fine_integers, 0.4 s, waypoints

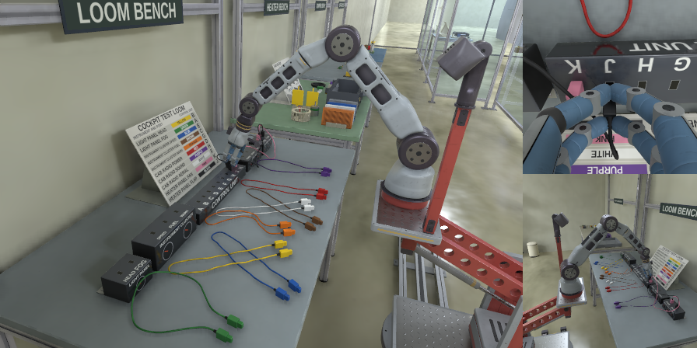R 944 40 87, 32 0 -95, 0 100 0, 0, tips 18 -4 147, 18 6 147, -18 8 147, -18 -9 147. Base. Camera 420 1260 679, 28 -86 -44, -94 -33 4
94418,3955,8690,36,28195,-55,0,1842,-416,14706,1842,632,14744,-1842,820,14707,-1842,-913,14695,0,0,0

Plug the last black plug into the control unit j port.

93975,4013,8090,37,28188,-56,0,1842,858,14096,1842,-1337,13813,-1842,-1019,13826,-1842,919,13812,1,1,0
